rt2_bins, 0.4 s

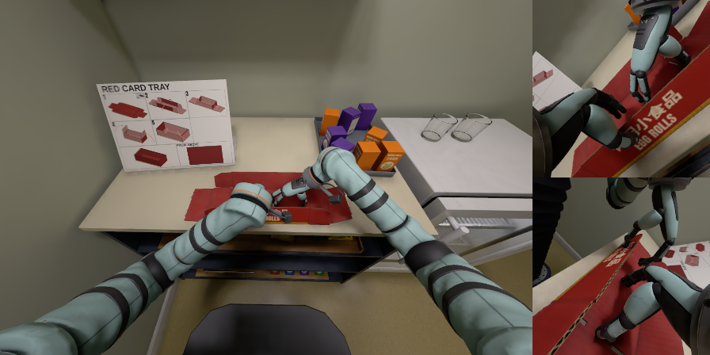R 453 -68 13, 0 2 -100, 0 100 2, 81, tips 13 -8 103, 18 89 104, 3 89 105. L 424 26 48, 5 0 -100, -100 -3 -5, 39, tips 13 -14 104, 18 -65 106, 3 -65 105. Base. Head 1 42. Camera 143 1 505, 65 1 -76, 2 -100 0

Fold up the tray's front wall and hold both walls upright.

0 128 128 128 128 128 128 0 128 128 128 128 128 128 128 129 129 128 128 128 128 128 128 0 128 157 123 128 99 121 128 104 124 128 128 128 128 128
